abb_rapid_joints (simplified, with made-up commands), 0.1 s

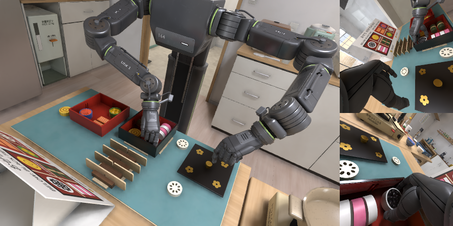R joints 72 4 -106 89 36 -53 67, 460 143 766, 1 0 -100, 77 64 0, 37, tips 12 5 105, 12 73 106, 5 36 60, -8 34 53, -18 34 47. L joints 99 79 -116 90 124 -47 -58, 487 401 871, 0 0 -100, -62 78 0, 37, tips 12 -5 105, 13 -73 106, 5 -36 62, -8 -34 55, -18 -33 50. Torso joints 678. Base. Camera 927 381 1281, -75 -31 -59, -48 86 17
T_ROB_R: MoveAbsJ [72.5,4.3,-106.3,88.9,36.1,-52.8,67.0], v10, fine, tool0;
T_ROB_R: g_MoveTo 36.6;
T_ROB_R: Set_thumb [12.3,5.4,104.8];
T_ROB_R: Set_index [12.2,72.9,105.8];
T_ROB_R: Set_middle [5.5,36.5,59.7];
T_ROB_R: Set_ring [-8.3,33.7,52.9];
T_ROB_R: Set_little [-18.4,33.8,47.3];
T_ROB_L: MoveAbsJ [98.6,78.7,-116.4,90.1,124.4,-47.2,-58.2], v10, fine, tool0;
T_ROB_L: g_MoveTo 36.9;
T_ROB_L: Set_thumb [12.3,-5.2,104.6];
T_ROB_L: Set_index [12.5,-72.8,105.6];
T_ROB_L: Set_middle [5.3,-36.5,62.0];
T_ROB_L: Set_ring [-8.3,-33.7,55.2];
T_ROB_L: Set_little [-18.3,-33.0,50.0];
Set_torso [678.2];
Set_base [0.0,0.0,0.0];

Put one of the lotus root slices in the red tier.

T_ROB_R: MoveAbsJ [72.8,4.3,-106.1,89.3,36.4,-53.1,67.0], v20, fine, tool0;
T_ROB_R: g_MoveTo 37.0;
T_ROB_R: Set_thumb [12.3,5.5,104.8];
T_ROB_R: Set_index [12.2,73.9,105.8];
T_ROB_R: Set_middle [5.5,36.6,61.2];
T_ROB_R: Set_ring [-8.3,33.8,54.2];
T_ROB_R: Set_little [-18.4,33.8,48.3];
T_ROB_L: g_MoveTo 36.8;
T_ROB_L: Set_index [12.5,-72.4,105.6];
T_ROB_L: Set_middle [5.3,-36.5,62.1];
T_ROB_L: Set_ring [-8.3,-33.6,55.2];
T_ROB_L: Set_little [-18.0,-32.8,49.4];
